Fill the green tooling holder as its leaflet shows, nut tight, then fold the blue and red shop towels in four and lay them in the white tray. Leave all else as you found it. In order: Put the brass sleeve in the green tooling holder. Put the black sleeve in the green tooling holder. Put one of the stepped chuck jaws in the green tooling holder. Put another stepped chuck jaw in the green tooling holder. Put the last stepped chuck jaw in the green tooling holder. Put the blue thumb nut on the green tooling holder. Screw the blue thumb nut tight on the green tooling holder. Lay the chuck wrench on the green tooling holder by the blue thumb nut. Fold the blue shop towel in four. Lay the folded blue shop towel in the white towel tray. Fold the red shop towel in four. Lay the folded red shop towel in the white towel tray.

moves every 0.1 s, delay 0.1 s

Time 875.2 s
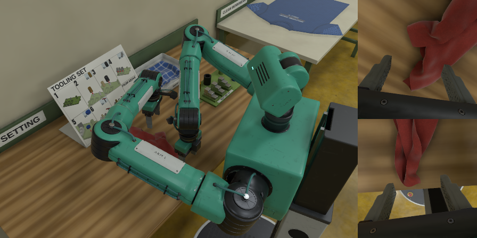C544 R513733437500600500558500582068e522655525 L478731487500600500469500405077e456662398

hold
hold
hold
L500499498
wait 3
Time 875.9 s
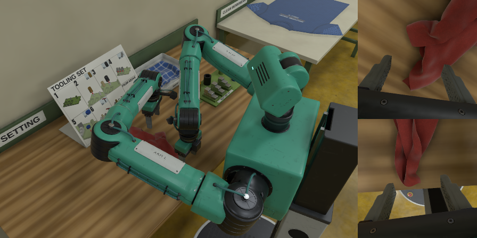C544 R513733437500600500557500582068e522655525 L478731487500600500469500405077e456662397

R501500499500497500500 L502500500500501500496
R502502499500493500495 L502502500500503500491
R503503498500489500500 L502504500500505500500
R503504497500485500495 L502505500500506500495
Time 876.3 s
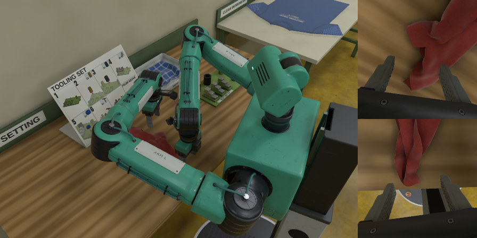C544 R513734436500600500551500586063e522656524 L478732487500600500466500406068e456663398

R503505497500483501500 L502506500500507500500
R504505497500483500495 L502506500500507500495
R505505497500482500500e498504498 L503506500500507500500
R504505497500482500494e498503498 L503507500500508500494
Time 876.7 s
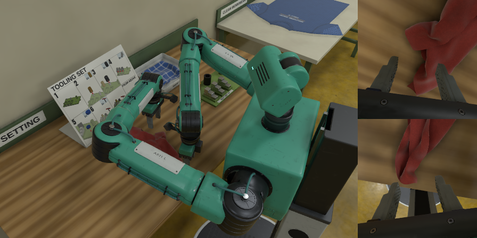C544 R514736435500600500528500596053e521658524 L479735487500600500456500410058e456665399

R503504497500483500500 L502507500500508500500
R503504497500483500495 L502506500500507500495
R504505497500482500500 L503506501500507500500
R504506497500482500495 L503506501500507501495
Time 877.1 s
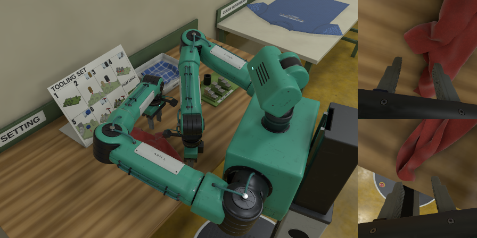C544 R515738435500600500504500600042e520659523 L480738488500600500447500415047e456667399

R504506497500483500500 L502507500500507501500
R504507497500483500496 L502509500500507500495
R503510497500484500500 L502511500500507500500
R503513498500486501500 L502514500500506500500
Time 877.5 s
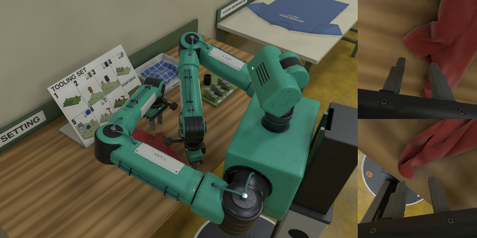C544 R517742434500600500477500597033e518662522 L481741488500600500438500422037e456669400

R503518498500491501500 L502519500500504500500e501509503
R502522498500495500500 L502523500501502500500
R501520499 L501520500
R500516499500499500500e498509500 L500515499500500500500
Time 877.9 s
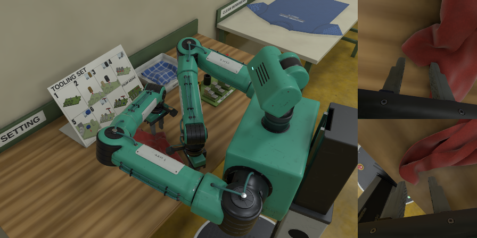C544 R518751433500600500462500592033e516669520 L481751489500600500433500426037e457675402

R501510499e499505500 L500510499
R501505499500500500497e500504501 L501505499500500500497
R501501499500500500508e501503502 L501501499
Re501502502 L501501499
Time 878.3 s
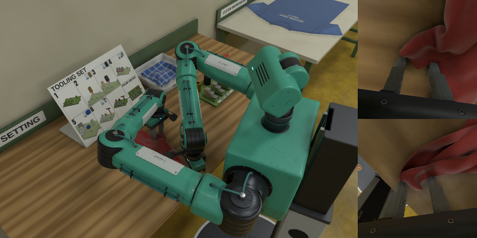C544 R518755433500600500461500592030e515670520 L481755489500600500433500426034e457677402

hold
hold
hold
L501501499500500500503
hold
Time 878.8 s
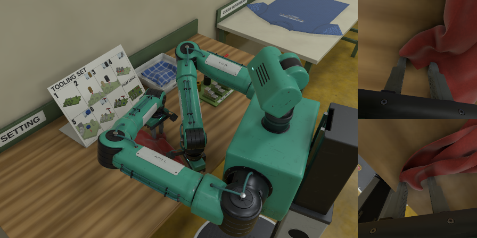C544 R518755433500600500461500592031e515670520 L481755489500600500433500426034e457677402

hold
L500501499501500500497
R501501499500500500490 L500501499501500500490
L501501499500500500490
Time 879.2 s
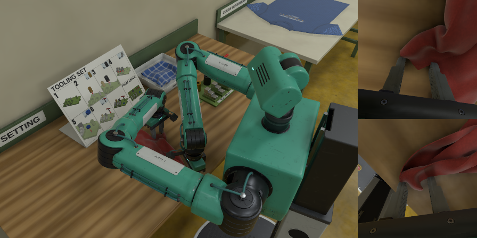C544 R518755433500600500461499592030e515670520 L481755489500600500433500426027e457676402

R501501500500500499490 L501501499500500500490
R501501500499500499490 L501501499501500499490
R501501499499500500490 L501501500501500499491
R501501499500500500494 L501501500500499500492
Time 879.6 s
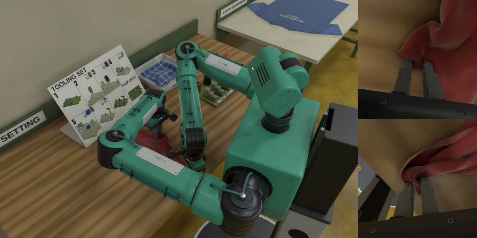C544 R518755433500600500461500592011e516670520 L481755489500600500433500426017e457677402

R501501499500500499495 L501501499500499500491
hold
R501501499500500500500 L501501499500500500495
hold
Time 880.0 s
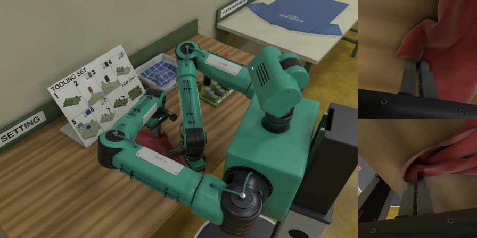C544 R518755433500600500461500592003e516670520 L481755489500600500433500426001e457677402

hold
hold
R501493503500499500500 L497493498501497500500
R500484507500498500500 L492483496501493500500
R500472511500496500500 L486470493500488500500e495482488
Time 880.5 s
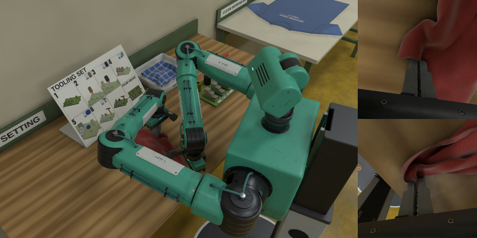C544 R518753434500600500460500592003e517668522 L480753488500600500436500423001e456675400

R500463515500495500500 L483462490500484500500e495477487
R500461517501494500500 L482460489500483500500
R499463517501494499500 L482462489500482499500
R499466516500494499500 L484466488500482499500
